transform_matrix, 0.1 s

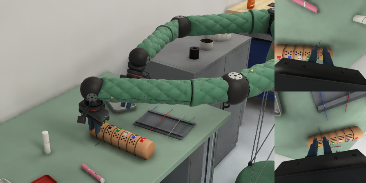R 923 325 113, 29 36 -88, -78 63 0, 18. L 1047 512 118, 4 -28 -96, 76 -62 21, 18. Camera 938 1772 923, -4 -89 -46, -100 5 -1
right matrix: -0.557 -0.777 0.295 0.923 -0.686 0.630 0.364 0.325 -0.469 0.001 -0.883 0.113; gripper: 0.018
left matrix: 0.651 0.758 0.040 1.047 0.735 -0.617 -0.280 0.512 -0.187 0.212 -0.959 0.118; gripper: 0.018

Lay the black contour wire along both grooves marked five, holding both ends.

done
